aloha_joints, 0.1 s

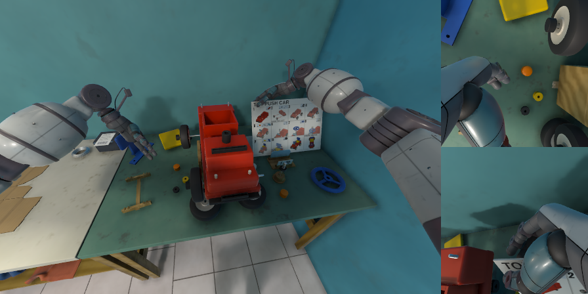R joints 105 42 -69 47 116 -73 30, 934 -325 1055, -28 82 -50, 87 0 -49, 26, tips 21 35 153, 34 81 155, 9 81 154. L joints 88 48 -53 89 96 -99 74, 700 209 999, -61 -62 -50, -51 -17 84, 119, tips 21 28 143, 30 -144 144, 5 -144 145. Torso joints 448. Base. Head -9 41. Camera 215 -13 1412, 74 -11 -66, -15 -99 0
[1.541, 0.836, -0.932, 1.551, 1.681, -1.728, 1.283, 1.00, 0.021, 0.028, 0.143, 0.030, -0.144, 0.144, 0.005, -0.144, 0.145, 1.833, 0.729, -1.205, 0.813, 2.032, -1.278, 0.521, 0.22, 0.021, 0.035, 0.153, 0.034, 0.081, 0.155, 0.009, 0.081, 0.154, 0.448, 0.000, 0.000, 0.000, -0.149, 0.722]

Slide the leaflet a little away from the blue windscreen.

[1.541, 0.836, -0.933, 1.551, 1.681, -1.728, 1.283, 1.00, 0.021, 0.028, 0.143, 0.030, -0.144, 0.145, 0.005, -0.145, 0.145, 1.833, 0.728, -1.205, 0.812, 2.033, -1.279, 0.521, 0.19, 0.021, 0.037, 0.153, 0.034, 0.078, 0.154, 0.009, 0.078, 0.154, 0.448, 0.000, 0.000, 0.000, -0.152, 0.720]
